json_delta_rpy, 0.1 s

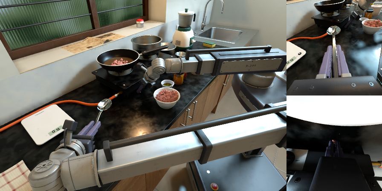R 648 -279 835, 39 -41 -83, 72 69 0, 4. L 821 82 953, -17 -93 -33, -98 18 0, 12. Camera 666 476 1360, -4 -80 -60, -100 8 -3

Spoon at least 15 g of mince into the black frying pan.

{"right": {"grip": 0.08}, "left": {"grip": 0.00}}
